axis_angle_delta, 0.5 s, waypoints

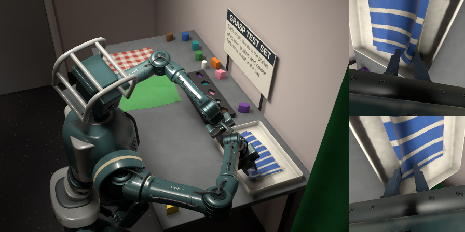R 563 -184 45, 46 -1 -89, 89 -2 46, 27. L 559 11 45, 46 0 -89, -89 0 -46, 27. Base. Camera -87 -1070 1247, 26 71 -66, 94 -35 0

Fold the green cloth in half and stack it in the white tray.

right position: -2.3 0.9 3.9; rotation: -0.04 1.00 -0.06 2.7; gripper: 3.4
left position: -2.3 0.7 3.8; rotation: -0.02 1.00 0.09 2.5; gripper: 3.4
base: 0.0 0.0 0.0
